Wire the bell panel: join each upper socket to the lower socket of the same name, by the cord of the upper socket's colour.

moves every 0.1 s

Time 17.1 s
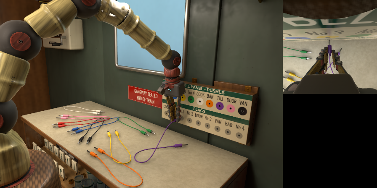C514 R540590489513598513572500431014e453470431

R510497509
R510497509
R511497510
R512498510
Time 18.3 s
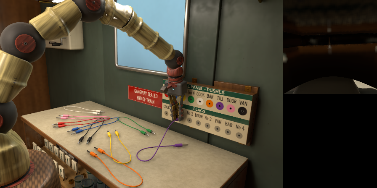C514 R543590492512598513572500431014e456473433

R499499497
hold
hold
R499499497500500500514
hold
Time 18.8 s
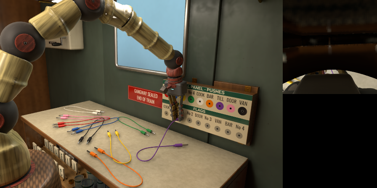C514 R543590492513598513572500431014e455472433

hold
hold
hold
hold
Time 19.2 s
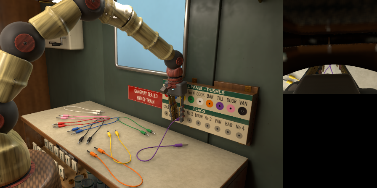C514 R543590492513598513572500431028e455472432

R498495499
R497490497
R494483494
R490479489
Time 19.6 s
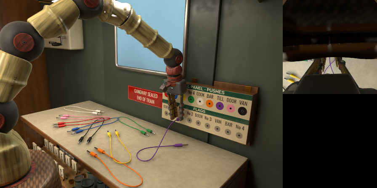C514 R542588491513598513572500431028e454470431

R489479483501506499500
R491483477501515499500
R495494474501523500500
R499508475500529500500
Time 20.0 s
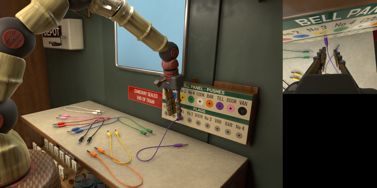C514 R539581483517598512559500419028e448464426

R501523477500530501500
R502530481500527500500
R500531485500521500500
R499526490500514499500
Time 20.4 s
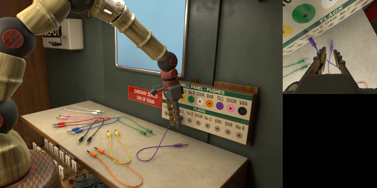C514 R540593476519598505526500403028e450467427

R499518494500508499500
R499511497
R500505498
R499502498
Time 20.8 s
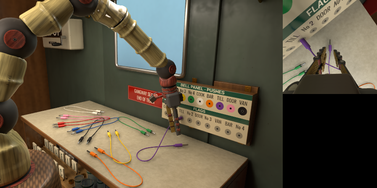C514 R540599475520598504518500402028e452469428

hold
R499499499
hold
hold
hold
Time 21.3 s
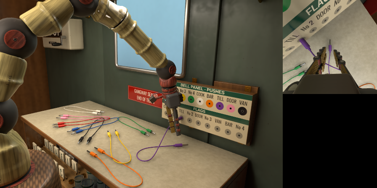C514 R540599475520598504519500402028e452469428

hold
hold
R499498498
hold
R499498498
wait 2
R501501498500501500500
R503505497500502500500
R504515497
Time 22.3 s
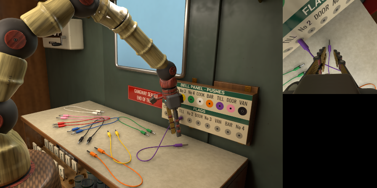C514 R540601474520598503517500401028e452470428

R504522498500501500500
R502526498
R501525499501501499500
R500521499
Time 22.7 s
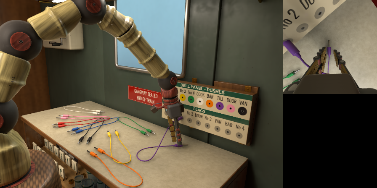C514 R541612474521598503516500401028e457475431

R499516498
R499508498
R499504498
hold
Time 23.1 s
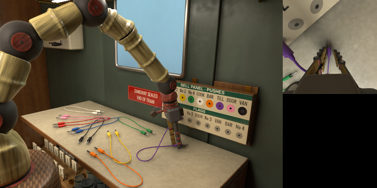C514 R541615474521598504516500401028e458477431

hold
hold
R500502499499500500472
hold
hold
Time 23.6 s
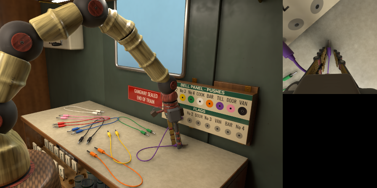C514 R541615474520598504516500401028e459477432

hold
hold
hold
hold
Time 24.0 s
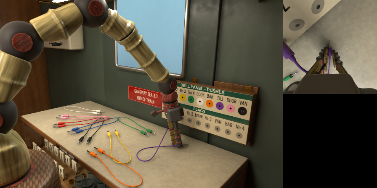C514 R541615474521598504516500401014e459477432

hold
hold
hold
R499492497
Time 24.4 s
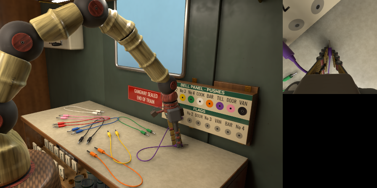C514 R541615474521598504516500401014e459477432

R501482497500499500500
R505463494501496500500
R508449489500492500500
R515440481500487500500
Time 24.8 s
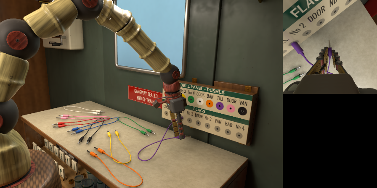C514 R544600471521598505523500403014e455472427

R521437474500483500500
R527438469500479500500
R529441467499477500500
R532446468499477500500
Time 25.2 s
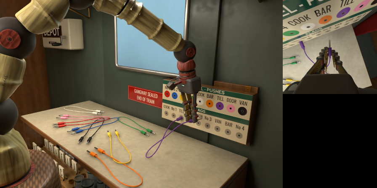C514 R555577460518598511550500414014e453465418

R533451471499478500500
R532464478500481500500
R529476487500485499500
R521490496500491499500
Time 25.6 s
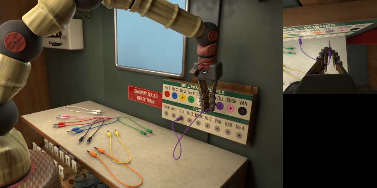C514 R568564452515598515570501428014e459466413

R514497503499495499500
R508501505
R505501504
R502500502
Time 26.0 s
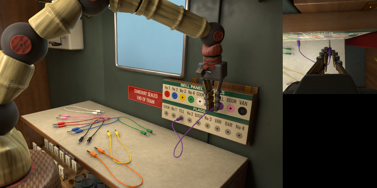C514 R571565454515598515572500430014e463469414

hold
R499499500
hold
hold
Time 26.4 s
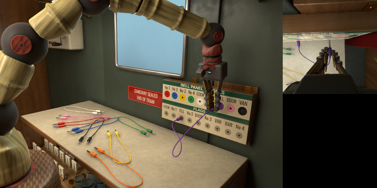C514 R571565454515598515572500430014e463469414

hold
hold
R498498500
hold
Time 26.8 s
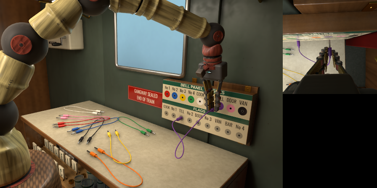C514 R571565454515598515572500430014e463469414

hold
hold
hold
R499497501500499501500
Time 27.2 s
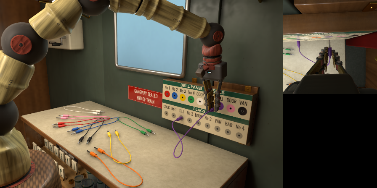C514 R571565454515598515572500430014e463469414

R499496503
R501496504499499501500
R503497505
R504498505
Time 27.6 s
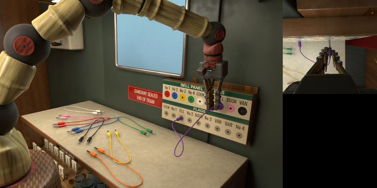C514 R572564457513598514572500431014e464471416

R504499505
R504498504
R504498504
hold
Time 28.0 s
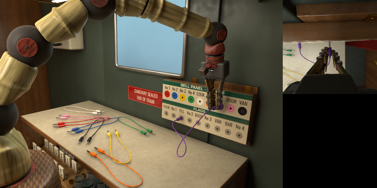C514 R574564458513598514572500431014e466472417

hold
R498498500
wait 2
R500499501
R501500503
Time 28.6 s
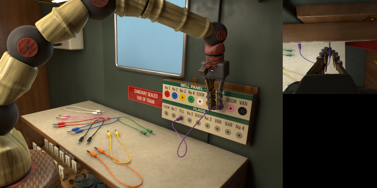C514 R574564458513598514572500431014e466473417

R503500505
R504500506
R504500506
R503500504500499500510
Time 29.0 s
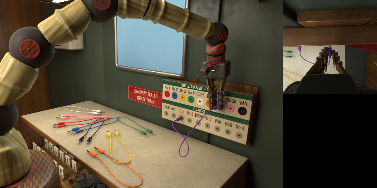C514 R576564460513598514572500431014e468474418

R501500503500500500508
hold
hold
hold
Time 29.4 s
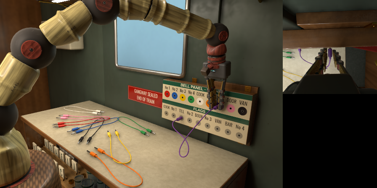C514 R577565461513598514572500431022e469475419

hold
R496496496
R489497488501500499500
R481499480502500499500
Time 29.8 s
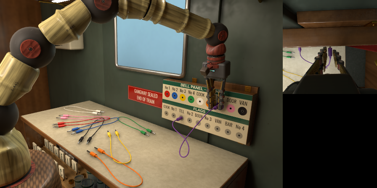C514 R575565460514598514572500431022e467473418

R478499477
R482499481
R490499490
hold
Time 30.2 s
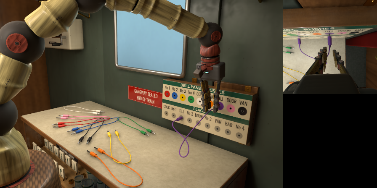C514 R569565452515598516572500431022e461468413

hold
R499499500500500500478
hold
hold
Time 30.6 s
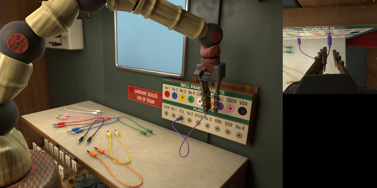C514 R569565453514598516572500431022e461468413

hold
hold
hold
hold
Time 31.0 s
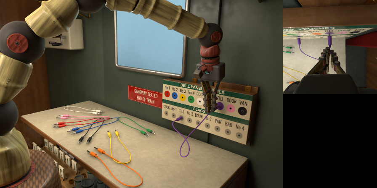C514 R569565453514598516572500431003e461468413

hold
hold
hold
R500498500
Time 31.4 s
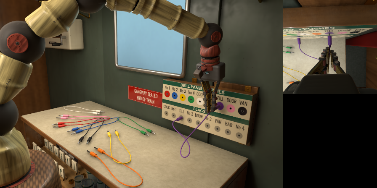C514 R569565453514598516572500431003e461468413

R503497503
R506497506
R509498509
R511498512
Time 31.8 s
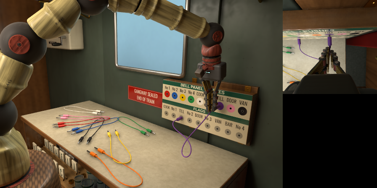C514 R570565454513598515572501431003e463470414

R511498513
R511498512
R510497510
R509497508
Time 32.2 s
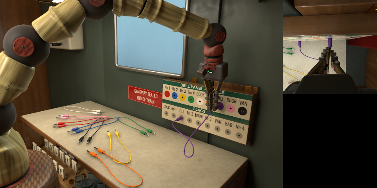C514 R572565456511598514572501431003e467473416

R505496504
R502496500
R500495498
R499494498501500497525
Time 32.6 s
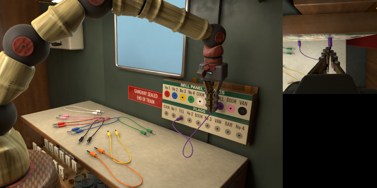C514 R571566456512598515572501431003e465472416

R499494499
hold
hold
hold
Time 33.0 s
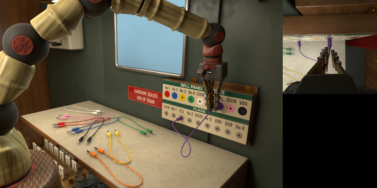C514 R572565456514598515573500431013e464470415

hold
hold
hold
hold
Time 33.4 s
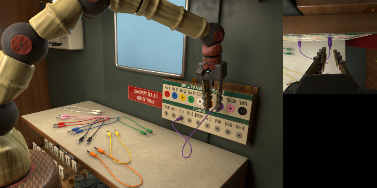C514 R571565455515598515572500431028e463470415

hold
hold
R497492497
R494486495
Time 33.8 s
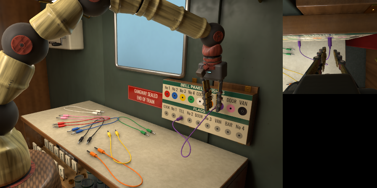C514 R571564455514598515572500431028e463469415

R489480490
R483479487500498500500
R473480485500495500500
R461484486500490500500
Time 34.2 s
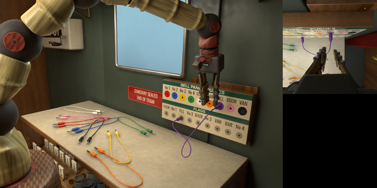C514 R565557451514598516575500433028e456463411

R448492489500484500500
R439499492500479500500
R435507496499477501500
R436511498499476501500
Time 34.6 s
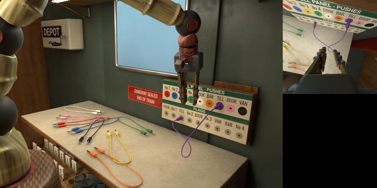C514 R542556447511598519589499455028e439454406

R438514501499475501500
R438517501500475501500
R438518501500475501500
R438519501500476501500
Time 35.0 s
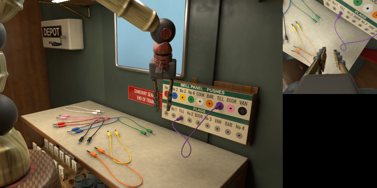C514 R518563448504598521599499487028e425450403

R439519502499476501500
R440521503499475501500
R440523503500475501500
R440524503500476501500
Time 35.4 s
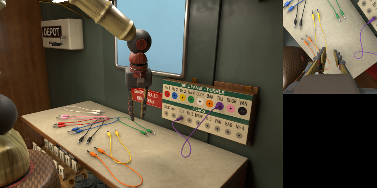C514 R494572449496598520598499521028e413448401

R440525502500476501500
R442526502500476501500
R443528502500477501500
R446530503500478501500
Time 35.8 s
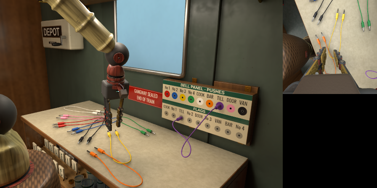C514 R470583450490598518586500551028e406448400

R454530502500481501500
R464529501500485501500e505504507
R477524500501491500500e509503508
R487519499501495500500
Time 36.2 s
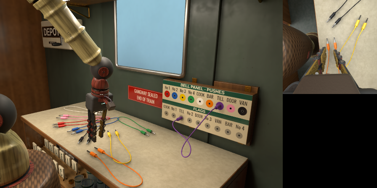C514 R455595451486598515573500569028e406450401

R494512499
R497507499500499501500
R499502499
R500500499
